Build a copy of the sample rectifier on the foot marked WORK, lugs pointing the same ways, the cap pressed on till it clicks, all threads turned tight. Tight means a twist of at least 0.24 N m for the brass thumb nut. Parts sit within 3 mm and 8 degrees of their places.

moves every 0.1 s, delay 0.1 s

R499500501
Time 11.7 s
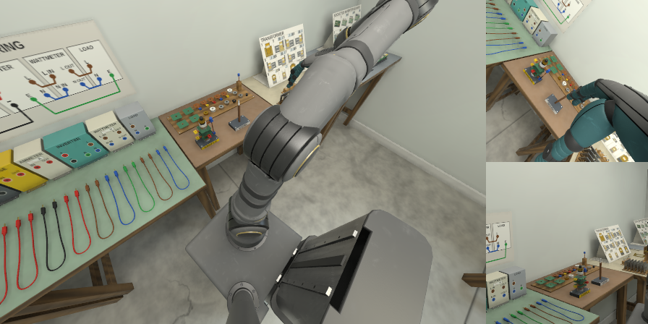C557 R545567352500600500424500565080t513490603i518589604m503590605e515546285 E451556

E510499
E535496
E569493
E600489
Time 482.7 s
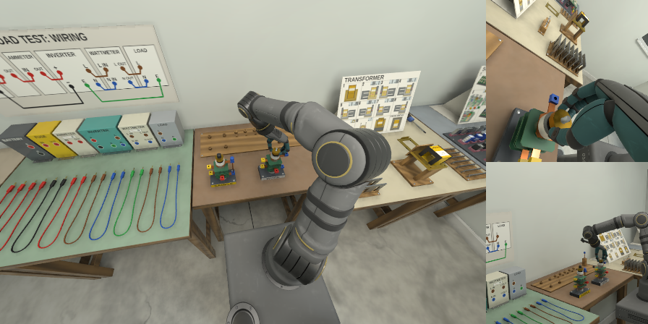C551 R534611360500600500595500469023t514521604i520557605m505557605e545546300 E490552

hold
hold
hold
R500500500500499500500t499510498i499494499m500495499
R500500500500497500500t500502500i500499500m500499500
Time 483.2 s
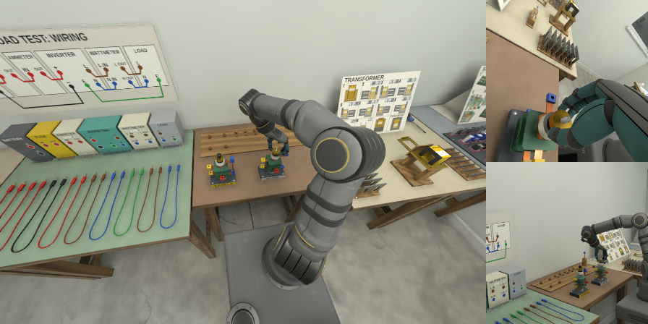C551 R534611360500600500594500465023t514521604i520557605m505557605e546546300 E490552

R500499500500488500500t500499500i500501500m500501500
R500500500500477500500t500499500i500502500m500501500e496492481
R500500500500464500500t500498500i500502500m500502500
R500499500500455500500t500498500i500503500m500503500
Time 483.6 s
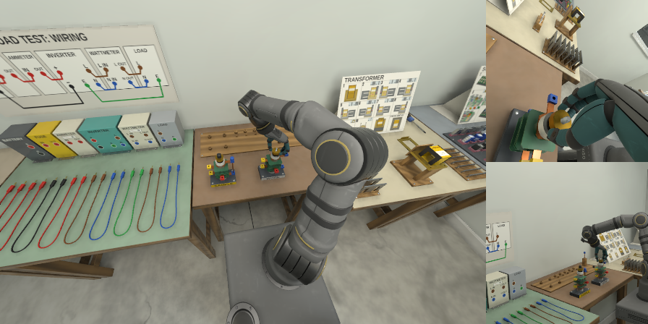C551 R534611360500600500598500480027t514519604i520559606m505559605e544544295 E490552

R500500499499448500500t500496500i500504500m500504500
R500501499499444500500e427492425
R500501500500440499500t499498500i500503500
R500498502501435500500t499499500
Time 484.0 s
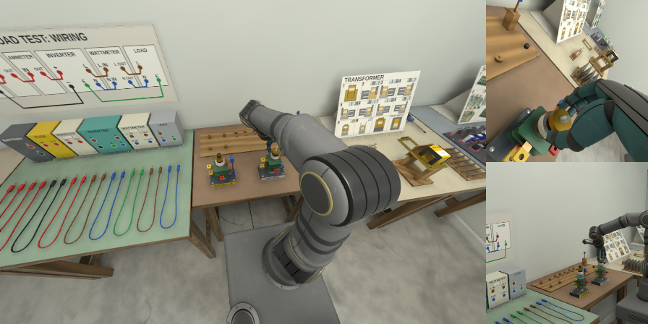C551 R533612359499600498593501537034t514516604i520563606m505563605e525540273 E490552

R501496502502430500500
R501496501502430500500m501500500
R501497501502432500500
R502498501502435500500t499500500
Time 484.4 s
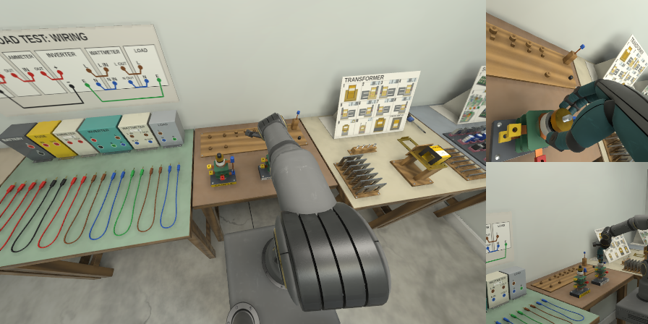C552 R531616355499600499542501591035t514515604i520564606m505563605e523547254 E490552

R503500501501437500500
R503501501501436500500
R502501501500433499500
R501501502501429500500
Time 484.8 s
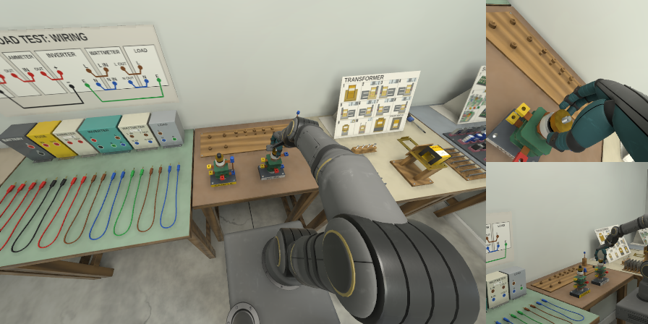C551 R533611359500600499470501595035t513515604i520564606m506563605e540540263 E490552

R501500502501426500500
R502499502502424501500m500501500
R502499502502424501500
R501499501501424501500
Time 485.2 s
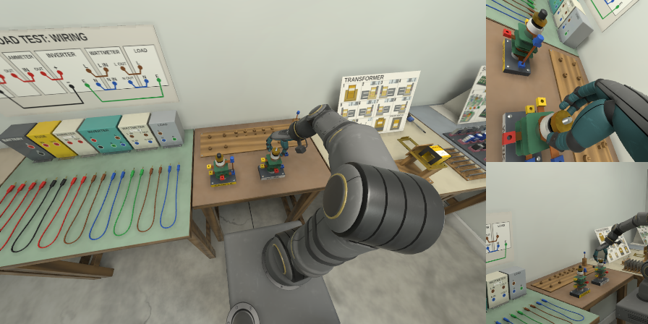C551 R534611359501600500409501542035t513515604i520564606m506563605e537540283 E490552

R500500501500424500500e490519564
R500500500499424500500
R501500500499425500500
R501500500499427501500
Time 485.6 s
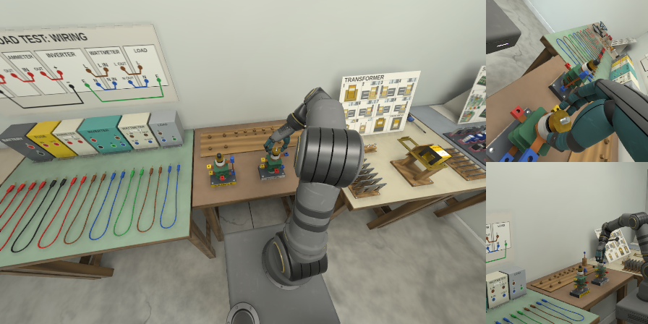C551 R534611360501600501409501458036t513515604i520564606m506564605e534546302 E490552

R501500501499435501500
R500500501499446501500
R500499501499465500500
R500499500500482500500
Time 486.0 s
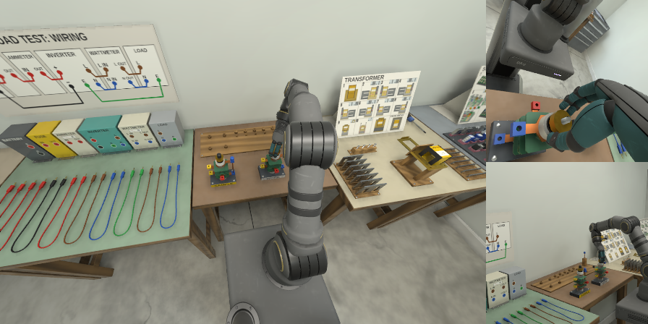C551 R534611360500600500459500409036t513515604i520564606m506564605e532551309 E490552

hold
hold
hold
Rt500503500i500496500m500497500
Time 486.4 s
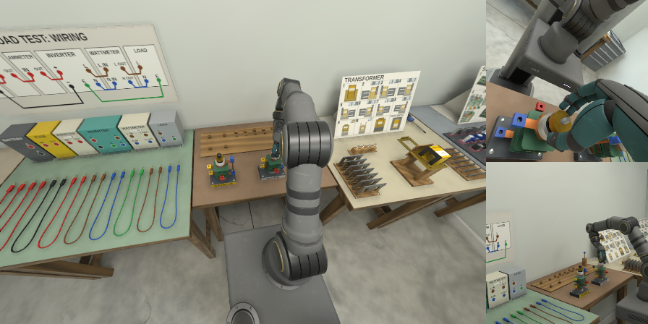C551 R534611360500600500468500405036t513515604i520564606m506564605e531551309 E490552

R500500500500501500500t500508500i500490500m500492500
R500500500500503500500t500509500m500490500
R500500500500505500500t500509499i499495499m500496499
R500500500500510500500t501519494i498493497m499494497
R500500501500518500500t503530488i498487495m499489494
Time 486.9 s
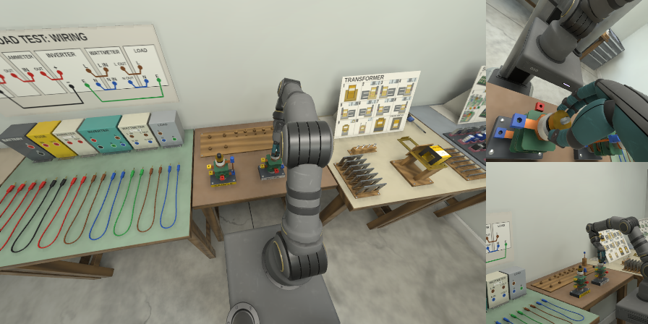C551 R534611360500600500465500406025t513520605i520557606m506558605e532550309 E490552

R500500500500536500500t504530487i498486495m499487494
R500500499500555500500t504530487i498484494m500485494
R500499499500570500500i498484495
R499499499500576500500t503530488
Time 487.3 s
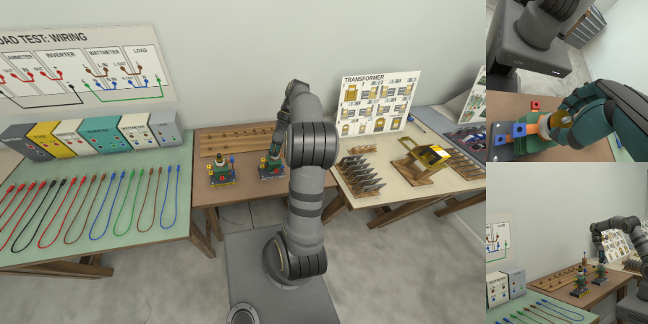C551 R534611360501600501429501429022t513522604i520556605m506558604e534547304 E490552

R499499500500578501500
R500499500500578501500
R500499500500578501500
R500499500500577501500
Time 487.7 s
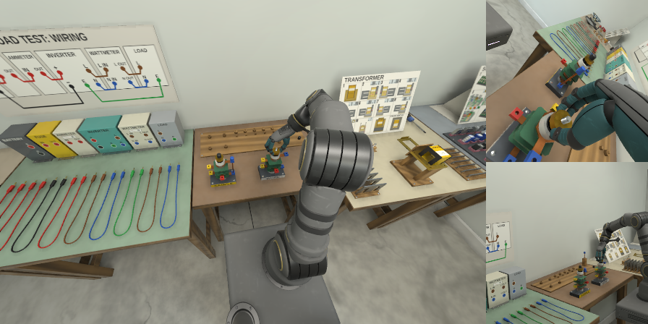C551 R534611360501600500400501510022t512522604i521555605m506558604e537540286 E490552

R500500500500577501500
R500500501500575500500
R500499501501566500500t506530487
R500499501502555500500
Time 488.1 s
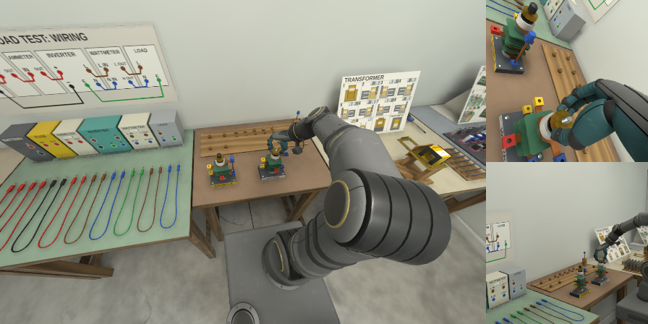C551 R533611359500600499443501582021t510523604i521555605m507559605e539539265 E490552

R501499501502545500500
R501499501501540500500
R501499501500538500500t508530488i496485495m498483494
R501499502500537500500
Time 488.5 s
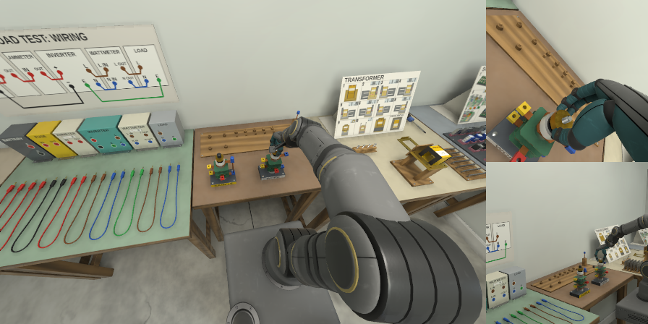C551 R533611359500600500492500600021t510523604i522555605m507559605e534540259 E490552

R501499502500537499500
R502499501500537499500
R502499501500538500500t510530487m498483493
R503499501500537500500
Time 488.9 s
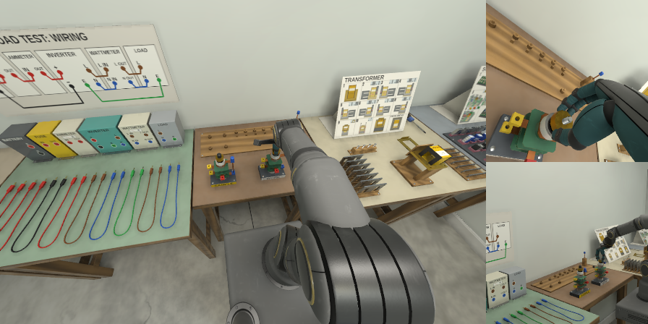C552 R531616355500600501534499594021t508523604i521555605m506559605e522547254 E490552

R503499500500531500500
R501500500500494500500
Rt514530487m499482492
hold
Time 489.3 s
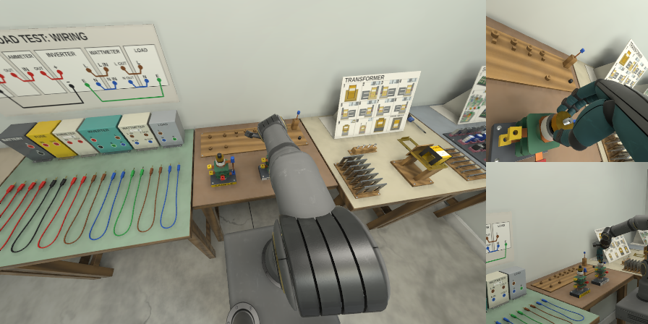C552 R531616355500600501551499586021t508523604i520554605m505560605e521547255 E490552

hold
hold
R503499500499506500500
R504498500498510500500
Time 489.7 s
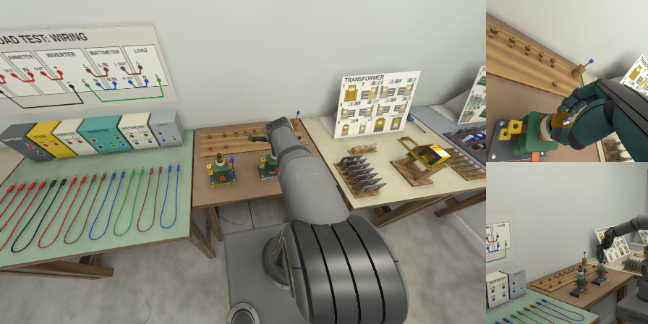C551 R533611360500600501542499591021t511523604i520555605m505559605e524541260 E490552

R505498500498510500500
hold
hold
hold
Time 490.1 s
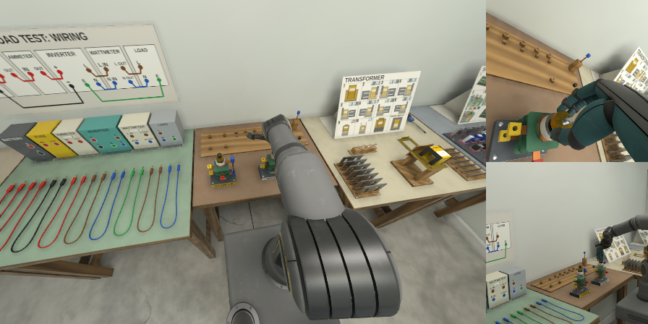C552 R531616355500600499550501587022t511522604i521555605m505559605e521547256 E490552

hold
R502500500500500500500
hold
Rt512531486
hold
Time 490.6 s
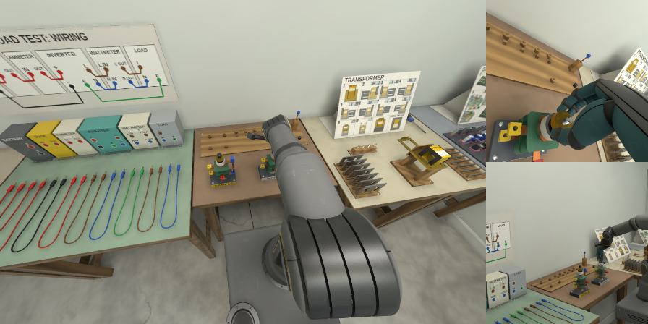C552 R531616355500600500549500587021t511522604i521555605m505559605e521547256 E490552

R501500500500500500500
hold
hold
hold
R501500501500500500500
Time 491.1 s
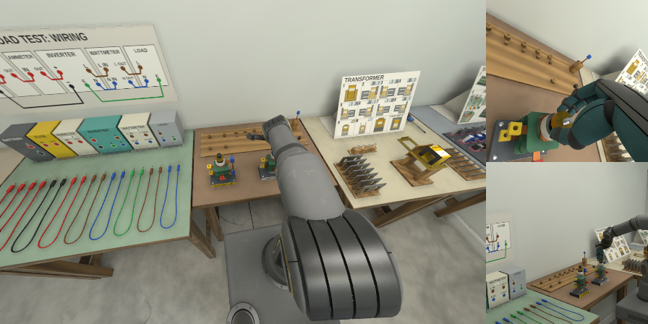C551 R533611360500600500547500588021t512523604i520555605m505559605e524541261 E490552

hold
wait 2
Rt509525491i498489496m500486495
R503499500499503500500t504510498i499496499m500494499
R504498499499505500500t500499500i500501500m500501500
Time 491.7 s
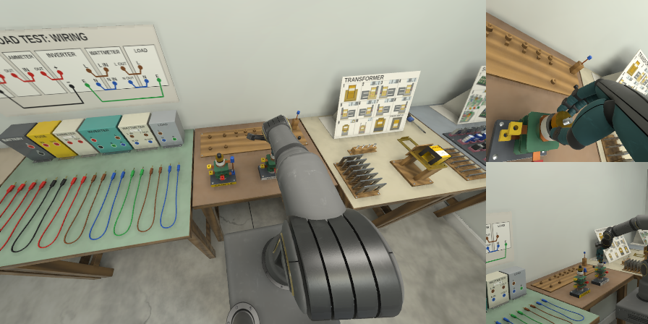C551 R533611360500600500546500589022t512522604i520555605m505559605e524541261 E490552

Rt500499500i500501500
R504499499t500499500i500502500m499502500
R503499500500502500500t501499500i499502500m500502500
Rt501495500i499504500m500505500
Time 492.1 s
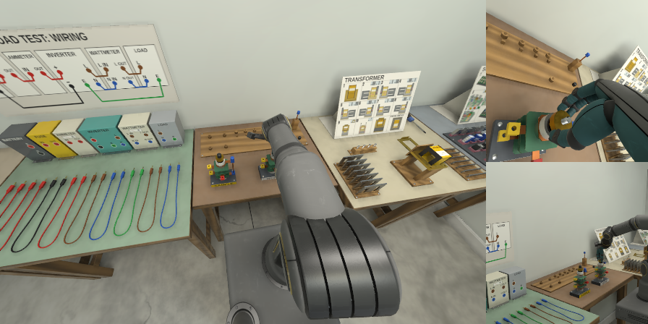C552 R532616355500600499551501586027t512519605i521559606m505561605e521547256 E490552

Rt501490499i499509499m500508499
Rm500506500
Rt500495500i500505500m500502500
Rt500499500
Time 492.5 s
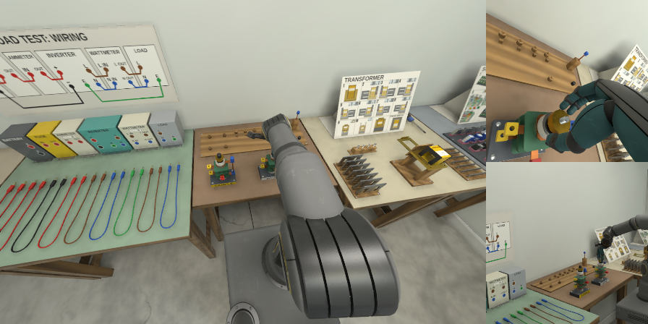C551 R534610360500600500550500586043t513511604i520566605m505568605e524541261 E490552

Rt500501500
hold
Rt500501500
R500499500
R500493500
R500486500
R501486501
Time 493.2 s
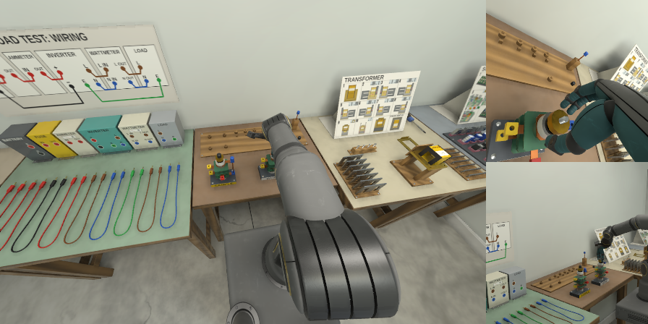C551 R534609360500600499550500586042t513512604i520567605m505567605e523541260 E490552

hold
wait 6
R501501501
hold
hold
